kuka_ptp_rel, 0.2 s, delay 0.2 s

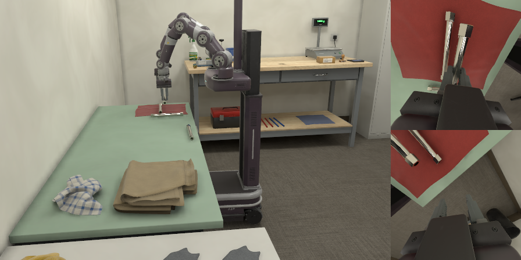R joints 1 31 13 107 0 28 -64, 443 -195 272, 1 0 -100, 89 -46 1, 49. L joints -25 40 11 103 -1 27 -62, 418 22 233, -1 1 -100, -100 -3 1, 18. Torso joints 718. Base. Camera 301 2228 759, -3 -95 -32, -100 4 -2

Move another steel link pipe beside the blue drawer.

L: PTP_REL {A1 -0.21, A2 0.02, A3 -0.03, A4 -0.09, A5 0.01, A6 0.10, A7 0.20}
L: GRIP(9.1)
